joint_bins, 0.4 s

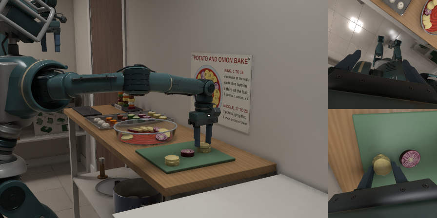R joints 104 64 -116 64 -78 81 -86, 493 -533 48, -1 0 -100, -99 11 1, 47. L joints 157 39 -100 108 -31 105 -108, 252 141 389, 0 0 -100, 0 -100 0, 110. Torso joints 376. Base. Camera -504 -1318 420, 70 69 -19, 70 -71 0

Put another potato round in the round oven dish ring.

154 141 121 195 115 125 192 104 128 128 128 128 128 128 128 255 128 128 128 128
